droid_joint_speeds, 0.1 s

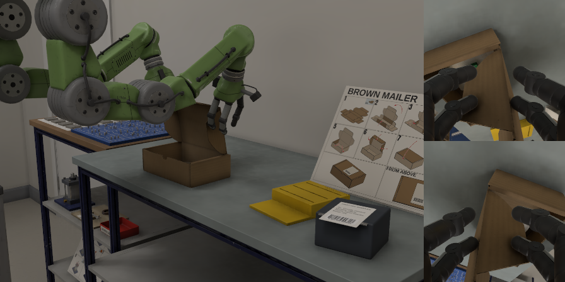R joints 0 2 69 50 143 148 -70, 569 -110 167, 11 36 -93, -92 -31 -23, 37, tips 19 -27 146, 18 26 146, -18 26 146, -18 -27 147. L joints 3 -4 77 46 79 -144 -135, 563 136 168, 13 -35 -93, 94 -26 23, 36, tips 19 26 146, 18 -26 146, -18 -26 146, -18 27 146. Torso joints 760. Base. Camera -387 -1193 462, 63 74 -23, 76 -64 -1

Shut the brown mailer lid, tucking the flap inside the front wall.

[-0.02, -0.72, -0.01, 0.86, 0.24, -0.40, 0.18, 0.71, 0.000, 0.000, 0.000, 0.000, 0.000, 0.000, 0.000, -0.007, 0.009, 0.000, 0.000, 0.000, 0.00, -0.77, -0.08, 0.99, -0.32, 0.41, -0.36, 0.71, 0.000, 0.000, 0.000, 0.000, 0.000, 0.000, 0.000, 0.000, 0.000, 0.000, 0.000, 0.000, 0.001, 0.000, 0.000, 0.00]
